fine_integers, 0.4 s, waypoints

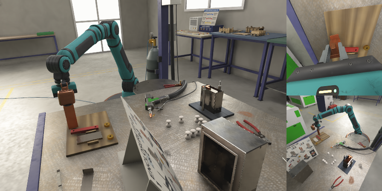R 757 -470 131, 0 0 -100, -18 98 0, 26. Camera 1716 -324 562, -88 24 -40, 28 96 -5
75659,-47043,13072,2903,-31237,3,2608

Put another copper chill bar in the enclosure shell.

75668,-47025,13076,2902,-31240,6,0
